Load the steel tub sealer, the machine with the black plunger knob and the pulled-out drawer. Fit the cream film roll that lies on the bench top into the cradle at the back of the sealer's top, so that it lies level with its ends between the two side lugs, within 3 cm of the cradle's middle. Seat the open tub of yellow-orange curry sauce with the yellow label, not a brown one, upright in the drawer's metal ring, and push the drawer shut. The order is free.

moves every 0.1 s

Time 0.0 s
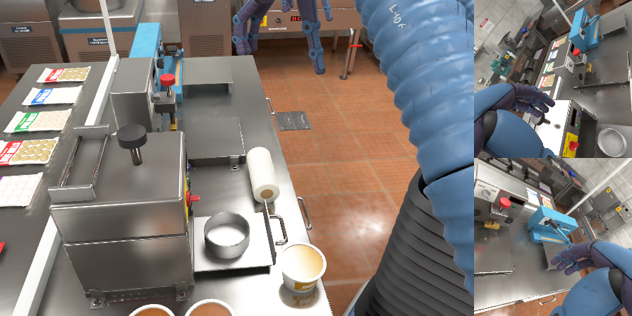C539 R548588526500600500422500563116t515473639i523611642m506611642r489611637e660568587 L519566404500600500578500437116t515527639i523389642m506389642r489389637e568577289

R502498500 L502498500
hold
L501500499
L501503498499502500500e499503499
L500506497498503500500e501503498
L500509496497504501500e502504497
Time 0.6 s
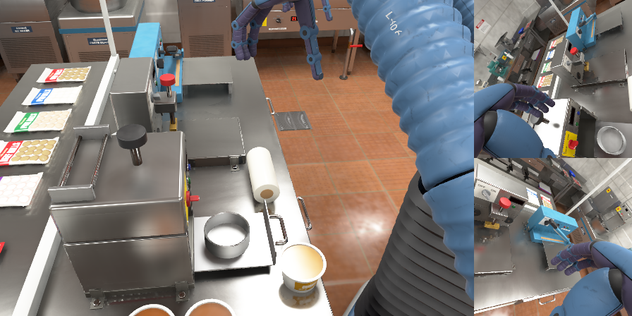C539 R548588526500600500422500563116t515473639i523611642m506611642r489611637e660568587 L519569403500600498576499435116t515527639i523389642m506389642r489389637e569578288

L499513494496505501500e502506496
L498515492495506500500e503506495
L498518491495507500500e504507494
L498522490495508500500e504509493
L498525489495509500500e505510492
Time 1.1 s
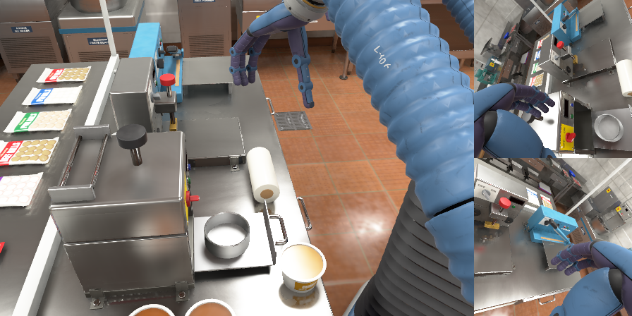C539 R548588526500600500422500563116t515473639i523611642m506611642r489611637e660568587 L517580397499599489567492426116t515527639i523389642m506389642r489389637e571581285

L497527488494510499500e505510492
L498529487494512499500e505511492
L498532487494513499500e506513491
L499535487494514499500e506515490
L500537487495514498500e505517490
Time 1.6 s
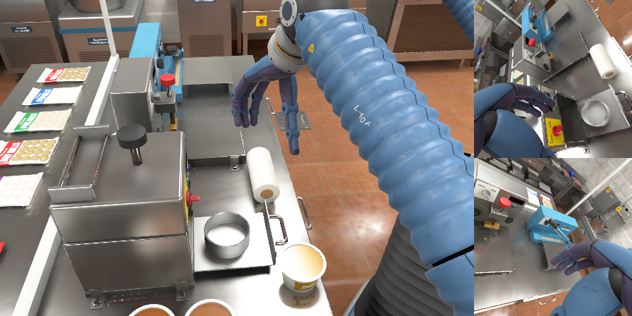C539 R548588526500600500422500563116t515473639i523611642m506611642r489611637e660568587 L515598390498598479548483414116t515527639i523389642m506389642r489389637e575588280

L501538488496515498500e506516490
L502540489496517498500e506517490
L504541489497517498500e505519491
L505541491498518498500e504521491
L507541493498518498500e504520491
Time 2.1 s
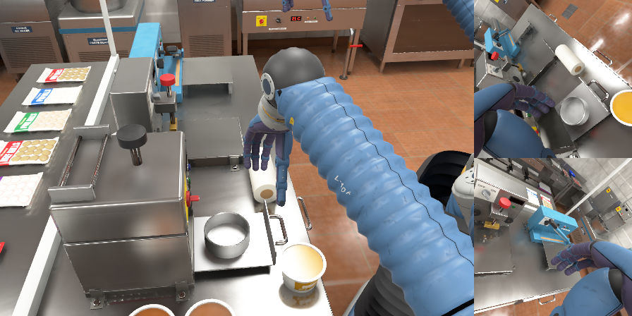C539 R548588526500600500422500563116t515473639i523611642m506611642r489611637e660568587 L516621384494597475518477404116t515527639i523389642m506389642r489389637e579597274

L508542495499518498500e503519493
L510541496500519498500e503521493
L512541498502519498500e503522493
L513539500503519498500e502522494
L514537501503518498500e501521495
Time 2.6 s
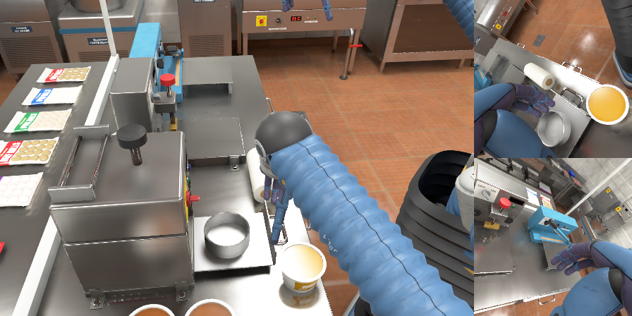C539 R548588526500600500422500563116t515473639i523611642m506611642r489611637e660568587 L520644383490598481483479404116t515527639i523389642m506389642r489388637e582608270

L515536503503518498500e500520496
L516534505504517498500e499521497
L516532507505516498500e499520497
L516528507506515499500e500518498
L517525507506515499500e500517498
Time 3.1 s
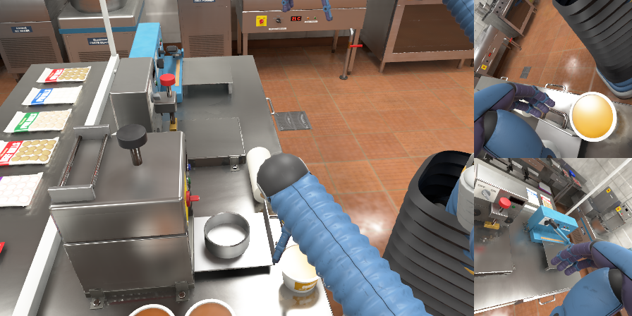C539 R548588526500600500422500563116t515473639i523611642m506611642r489611637e660568587 L528662387488599493454488412116t515527639i523389642m506389642r489388637e583619268

L517523508506514499500e499515499
L516520508505512499500e498513500
L515517508505511499500e498511500
L513515507505509500500e499512500
L512512506504508500500e499510499
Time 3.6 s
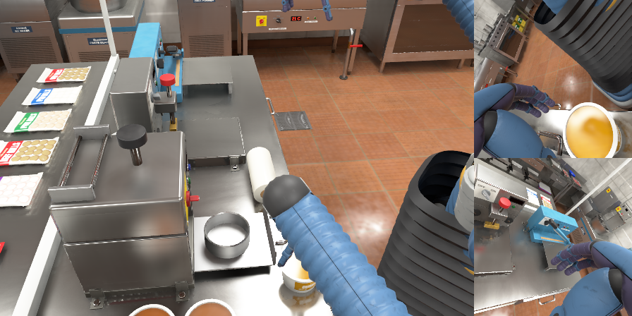C539 R548588526500600500422500563116t515473639i523611642m506611642r489611637e660568587 L535673391489599505436497423116t515527639i523389642m506389642r489388637e583626268

R502499500 L511509505504507500500e499509500
L509506505503505499500e498507500
L506504504502503499500
L504501502501502500500
L503500501
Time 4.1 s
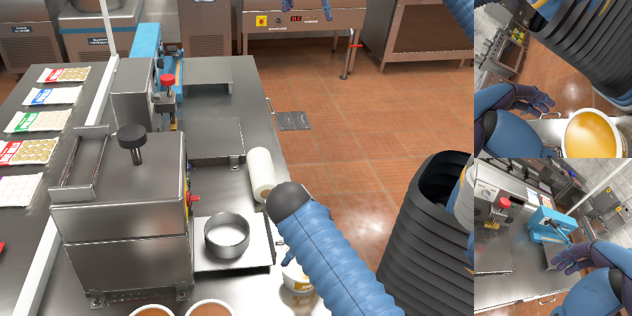C539 R548588526500600500422500563116t515473639i523611642m506611642r489611637e660568587 L538676393490599510431500428116t515527639i523389642m506389642r489388637e582629268

L502499500
hold
hold
hold
hold
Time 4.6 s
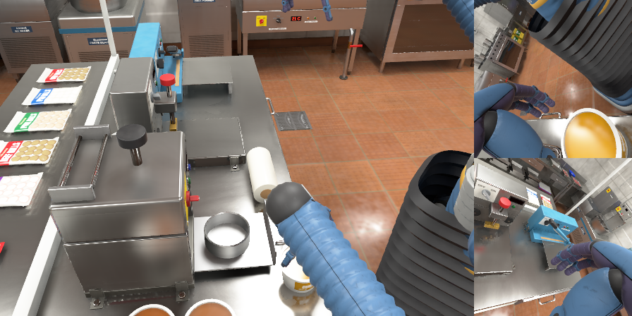C539 R548588526500600500422500563116t515473639i523611642m506611642r489611637e660568587 L539676393490599510431500428116t515527639i523389642m506389642r489388637e582629268

L502497500
L502496500
hold
hold
L502500500
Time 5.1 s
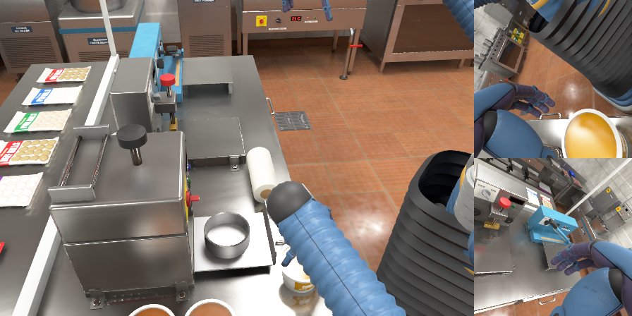C539 R548588526500600500422500563116t515473639i523611642m506611642r489611637e660568587 L539676393490599510431500428116t515527639i523389642m506389642r489388637e583629267

L503509499
L504519499
L504523499
L503522499
L502519499
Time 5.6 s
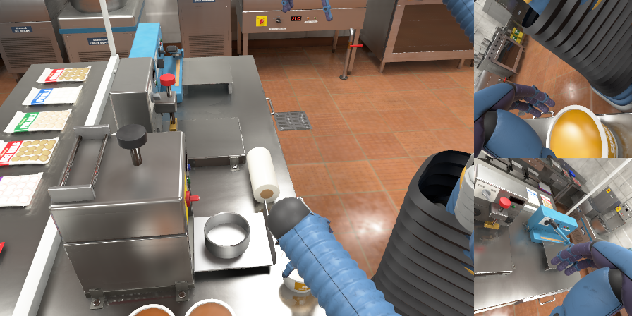C539 R548588526500600500422500563116t515473639i523611642m506611642r489611637e660568587 L540687393490599510431500428116t515527639i523389642m506389642r489388637e584627267

L501516499e499502500
L500513498
L499512497500501500500
L499508498
L500504499
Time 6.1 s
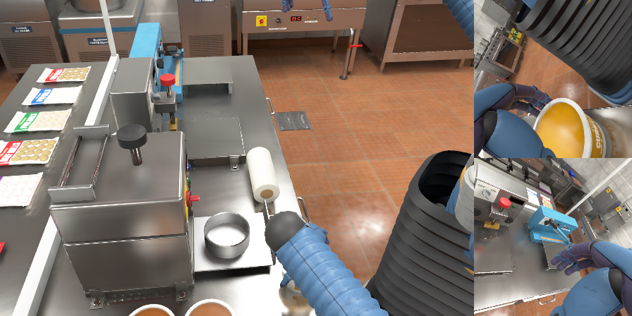C539 R548588526500600500422500563116t515473639i523611642m506611642r489611637e660568587 L539694392491599510430500428116t515527639i523389642m506389642r489388637e584628267

L501501500
hold
hold
Lt500499501i500502500m500502500r500502500
Lt500496502i500505500m500505500r500505500
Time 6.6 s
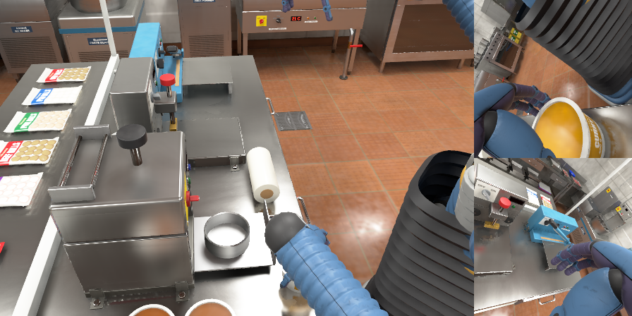C539 R548588526500600500422500563116t515473639i523611642m506611642r489611637e660568587 L539694392490599510430500428116t515526639i523390642m506390642r489389637e584627267

Li500505500
Lt500495502i500505500m500505500r500505500
Li500505500m500505500r500505500
Lt500494501i500505500m500505500r500505500
Lt500499500i500501500m500505500r500505500
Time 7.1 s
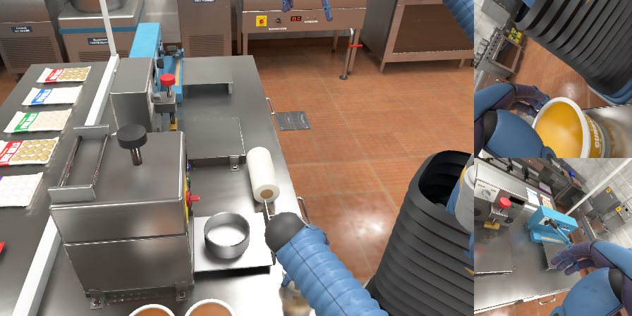C539 R548588526500600500422500563116t515473639i523611642m506611642r489611637e660568587 L539694392490599510430500428107t515520641i523397642m506398642r490397637e584627267

Lm500505500r500500501
Lt499496502i500504501m500501500r500501500
Lt500487504i500508501m500502500r500501500
Lt500481505i499511501m500503500
Li499509500m500504500r500502500
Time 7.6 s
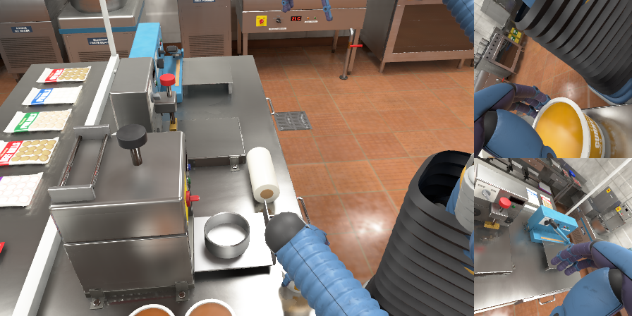C539 R548588526500600500422500563116t515473639i523611642m506611642r489611637e660568587 L539694392490599509430500428105t515519642i523399642m506399642r489397637e584627267

Li499509501m500505500r500503500
Lt500484504
hold
L501496501
L501484500
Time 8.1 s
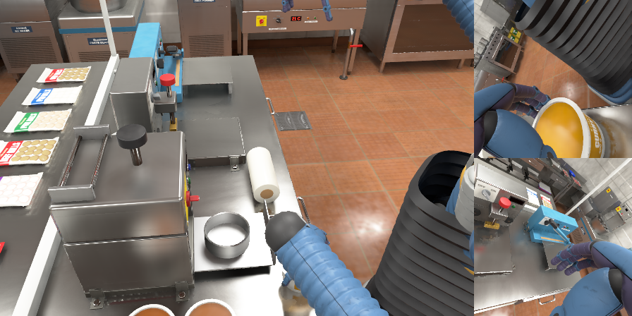C539 R548588526500600500422500563116t515473639i523611642m506611642r489611637e660568587 L539693392490599509430500428104t515518642i523399642m506399642r489398637e583627267

L501470500
L501456500
L500448502500499500500e497507500
L493454505500495500500e492507502
L487466509500491500500
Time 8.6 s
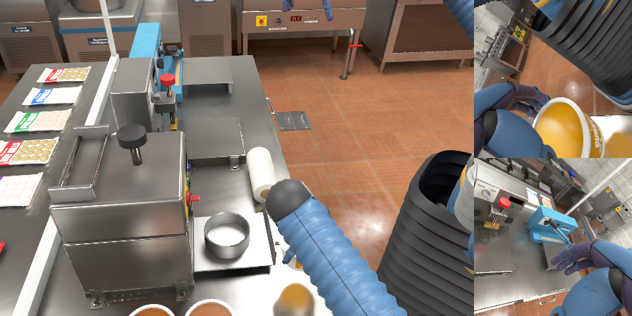C539 R548588526500600500422500563116t515473639i523611642m506611642r489611637e660568587 L536672393490599509434500425104t515518642i523399642m506399642r489397637e583629267

L484481511500486500500
L483489512500483500500
L482495512501482500500
L480498513501482501500t499485503r500504501
L479499514500481501500
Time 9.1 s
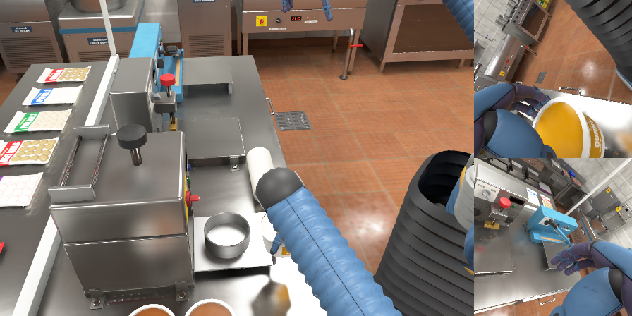C539 R548588526500600500422500563116t515473639i523611642m506611642r489611637e660568587 L525669399488599505461500408104t515518642i523399642m506399642r489398638e578628270

L478499514500481501500
L478499514501482501500
L478498514501482501500
L478498514500481501500
L478499514500481501500e482502510
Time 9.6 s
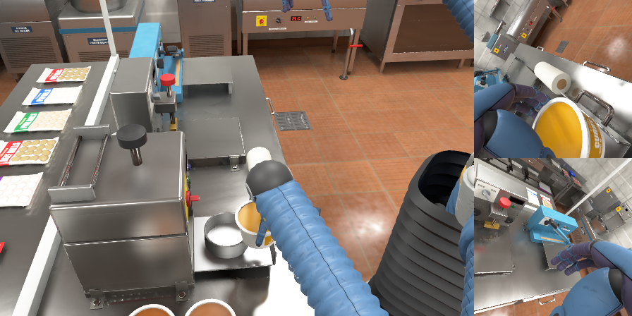C539 R548588526500600500422500563116t515473639i523611642m506611642r489611637e660568587 L513670406487599501495500400103t515517642i523399642m506399642r489398638e570627273

L478499514500481501500e481503511
L478499515500482501500e480503511
L478498515501482501500t501487503m500506500r501503500e480503512
L479499514500481501500
L480499513500482501500
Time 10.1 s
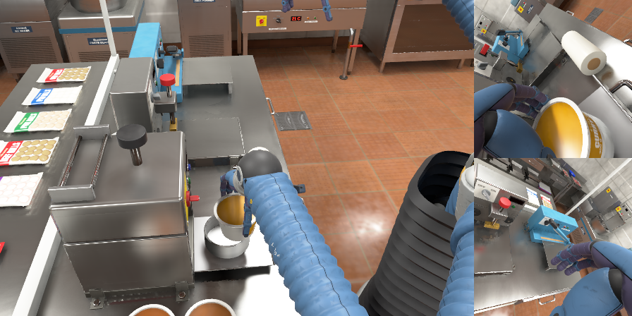C539 R548588526500600500422500563116t515473639i523611642m506611642r489611637e660569587 L500671413488599496529500404103t516517642i523399642m506399642r490398638e559628280

L482498512500485501500
L486497509500489501500
L491498506500492501500
L497498503500496501500
L501497501
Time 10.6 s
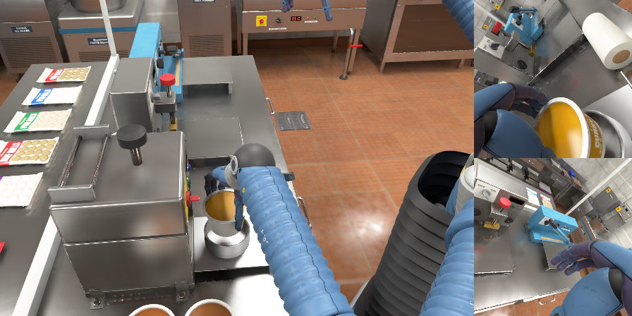C539 R548588526500600500422500563116t515473639i523611642m506611642r489611637e660568587 L494672417488599494544500410103t516517642i523399642m506399642r490398638e552630284

L502496500500500501500
hold
L501498500t499487503
L502505499
L503512499
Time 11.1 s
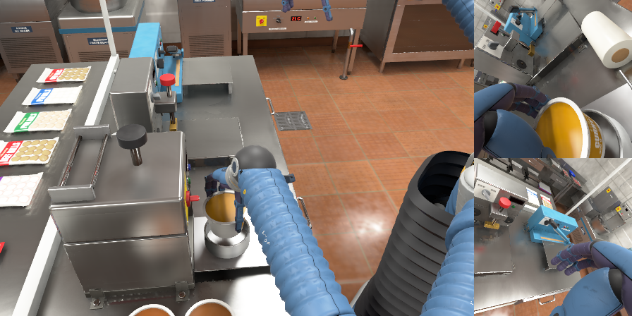C539 R548588526500600500422500563116t515473639i523611642m506611642r489611637e660568587 L494674417488599494543500410103t515517642i523400642m506399642r490398638e553630284

L502516499
L501518500
L502517500
L502514500
L502510500
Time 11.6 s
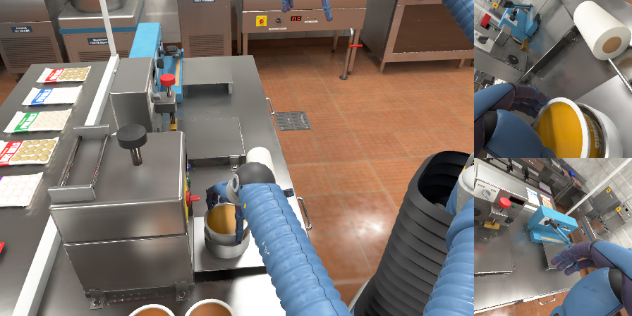C539 R548588526500600500422500563116t515473639i523611642m506611642r489611637e660568587 L494684416488599494544500410103t515517642i523400642m506399642r490398638e553629283

L502507501
L502502501
hold
L501497500
hold
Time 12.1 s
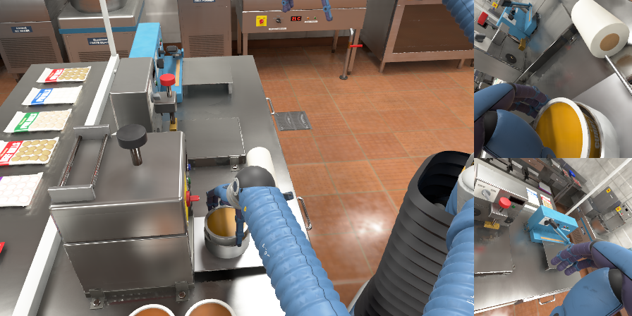C539 R548588526500600500422500563116t515473639i523611642m506611642r489611637e660568587 L495686417488599494543500410103t515517642i523400642m506399642r490398638e553629283

L501499500t500491502i499507500m501504500r500502500
L501498500t500497501i500502500m500501500r500501500
Lt500501500i500499500m500499500r500499500
hold
Li500499500m500499500r500499500
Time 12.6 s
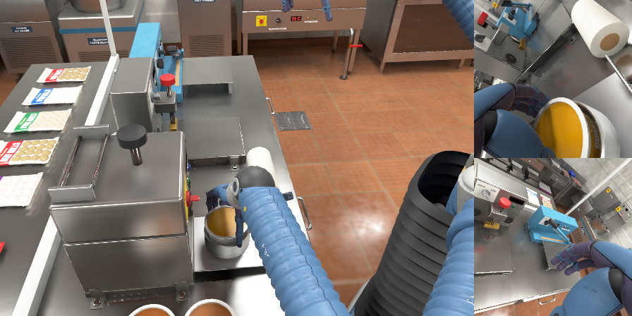C539 R548588526500600500422500563116t515473639i523611642m506611642r489611637e660568587 L494686417488599494543500410107t515520641i523398642m506398642r490397638e553629284

Lt500499500i500499500m500499500r500499500
Lt500501500i500497500m500497500r500496500
Lt500505498i500493500m500493500r500493500
Lt500508497i499491500m500492500r500493500
Li500494500
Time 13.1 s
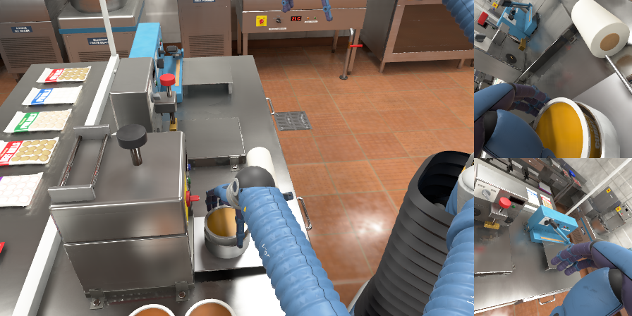C539 R548588526500600500422500563116t515473639i523611642m506611642r489611637e660568587 L494686417487599494543500410116t515526639i523389642m506390642r489389638e553629283

Lt500503499i500498500
Li500501500
Lt500499501
hold
hold
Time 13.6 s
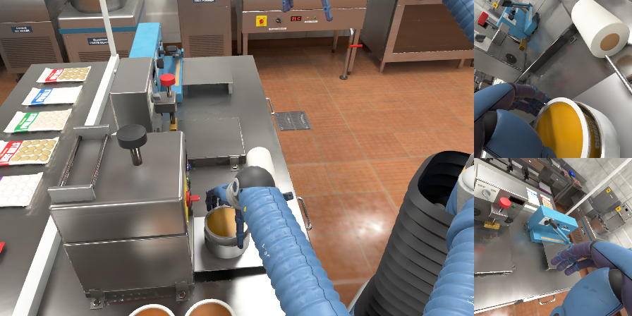C539 R548588526500600500422500563116t515473639i523611642m506611642r489611637e660568587 L494686417487599494543500410116t515527639i523389642m506389642r489389638e553629283

hold
hold
hold
L499492501
L497484502
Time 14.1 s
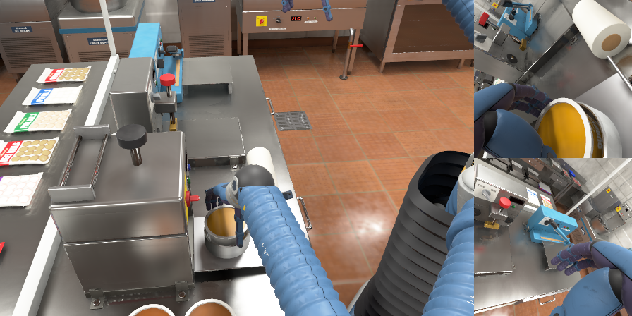C539 R548588526500600500422500563116t515473639i523611642m506611642r489611637e660569587 L494684417487599494543500410116t515527639i523389642m506389642r489389638e553629284

L498476502
L501471503500499500500
L505473510500494500500
L509478519501489500500t500495502i500502500m500502500r500501500
L512487528501486499500t500491503i500505500m500505500r500505500
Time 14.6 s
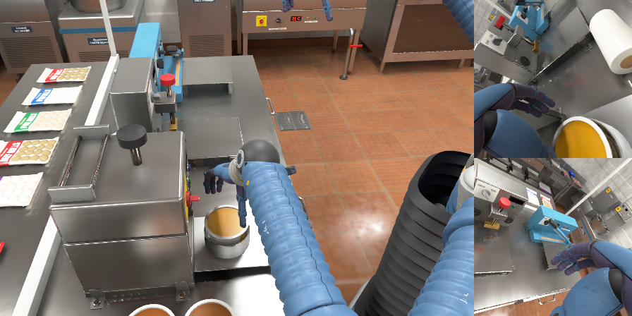C539 R548588526500600500422500563116t515473639i523611642m506611642r489611637e660568587 L495672423489599494553501415116t515525640i523390642m506390642r489389638e548631287

L514495532502483499500
L515500533502482499500t500495501i500505500m500505500r500504500
L516500533502482499500i500505500m500505500r500504500e466509535
L516500533502482499500t500499500i500501500m501500500r500505500
L515499533502481500500t500501500i500503500m500503500
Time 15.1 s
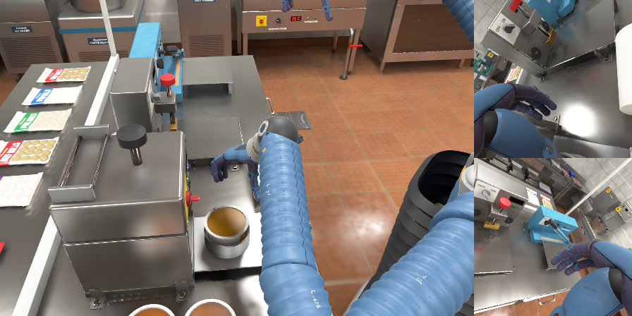C539 R548588526500600500422500563116t515473639i523611642m506611642r489611637e660568587 L503673440493600495578502438106t515518641i523397642m506396642r490397638e531636303

L516502533501482500500t500502500
L516501534501482499500t500501500
L515500534502482499500t500503499
L515500533502482499500t500499500e472508553
L516500533501482499500e473507555
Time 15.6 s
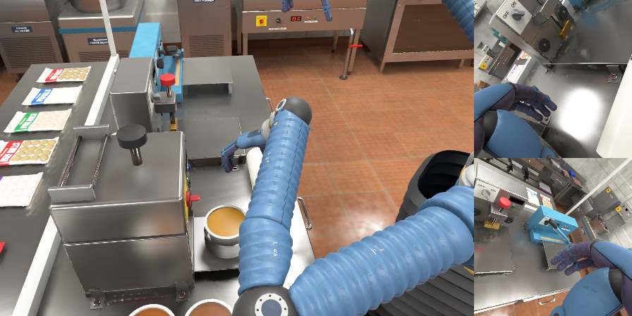C539 R548588526500600500422500563116t515473639i523611642m506611642r489611637e660568587 L510674458497600497595502468105t515519641i523399642m506399642r490398638e514641329

L516500533501482499500t500498500e476508557
L516501533501482500500e479509558
L515500533502482500500e483500557
L515501531502483499500e486489550
L513500527501484499500e489481545
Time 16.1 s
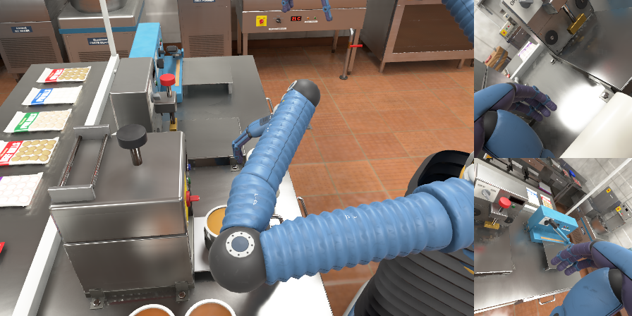C539 R548588526500600500422500563116t515473639i523611642m506611642r489611637e660568587 L517676475499600499600501501104t515518641i523399642m506399642r490398638e503641358

L510499520501488499500e493483533
L507499514500492500500e495489522
L504498507
L503498502500499500500
hold
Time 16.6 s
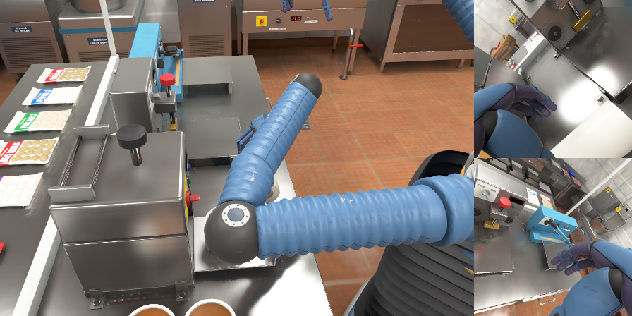C539 R548588526500600500422500563116t515473639i523611642m506611642r489611637e660568587 L520676481500600500599500511104t515518641i523399642m506399642r490398638e501636369

hold
L501510500e500498498
L501522500e500494496
L502528500e500489497
L502529500e500494499
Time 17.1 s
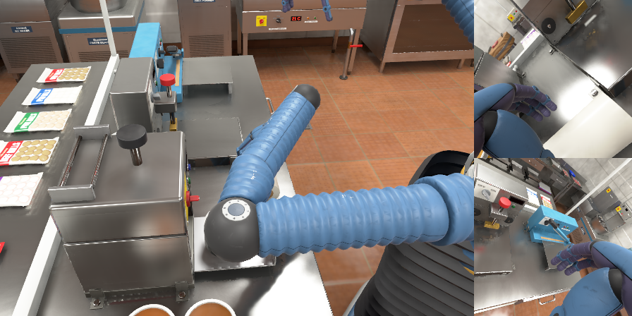C539 R548588526500600500422500563116t515473639i523611642m506611642r489611637e660568587 L520686481500600500599500511104t515518641i523399642m506399642r490398638e501633368

L501527500e500505500
L501525500e500512501
L502521500e499512500
L503516500
L504513500
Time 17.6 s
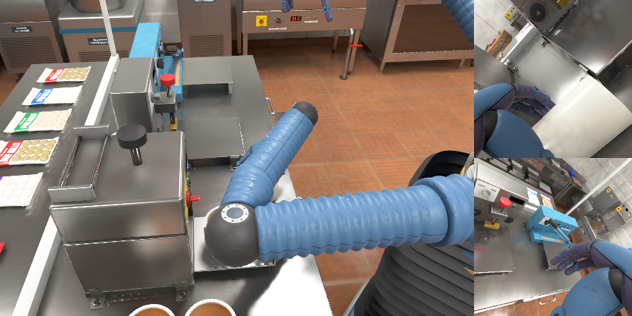C539 R548588526500600500422500563116t515473639i523611642m506611642r489611637e659568587 L520698480500600500599500511104t515518641i523399642m506399642r490398638e501636368

L504510501
L503506500
hold
hold
Lt500498500i500502500m500502500r500501500
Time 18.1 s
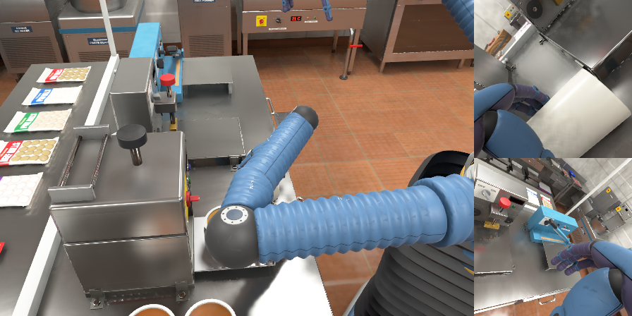C539 R548588526500600500422500563116t515473639i523611642m506611642r489611637e660568587 L520701480500600500599500511104t515518641i523399642m506399642r490398638e501638368

Lt500494500i500505500m500505500r500505500
Lt500494503i500508500m500508500r500508500
Lt500490500i500510500m500510500r500510500
Lt500491501i500502500m500501500
Lt500488503i500506500m500503500r500506500
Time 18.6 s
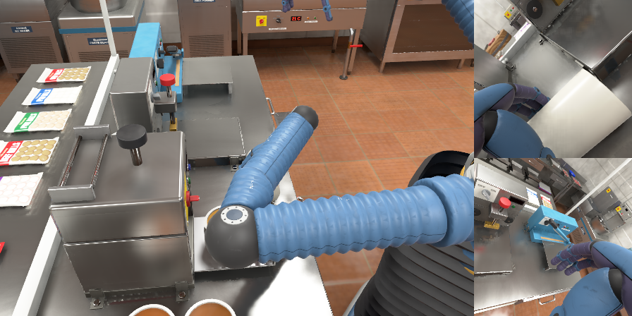C539 R548588526500600500422500563116t515473639i523611642m506611642r489611637e660568587 L520701480500600500599500511083t515505643i523408642m506407642r490409638e501638368

Lt500476505i499514499m500507499r500504500
Lt501459503i499524497m500514498
Lt502455500i499523496m500512498r500507499
Li499527496r500507499
Lt502455502r500508499
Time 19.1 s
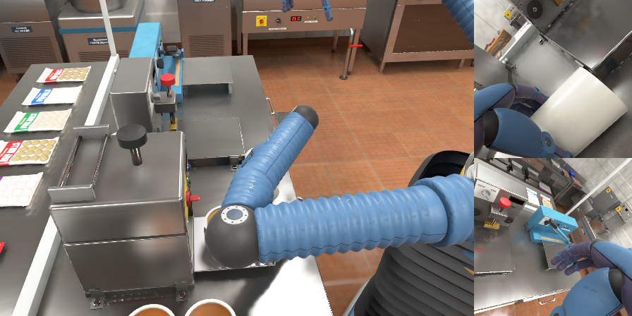C539 R548588526500600500422500563116t515473639i523611642m506611642r489611637e660568587 L521701480500600500599500511083t515504644i523407642m506406642r489406638e501638368

Li498530496
Lm500517498
hold
hold
L501485500
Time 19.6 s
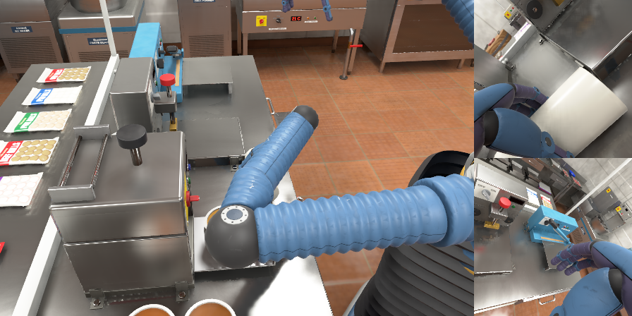C539 R548588526500600500422500563116t515473639i523611642m506611642r489611637e659568587 L521700480500600499599500511080t515501646i523407642m506406642r489406637e501638368

L500470499e500487498
L497454497e501479495
L493444493e502477488
L488442488e504479483
L482445484e505480476
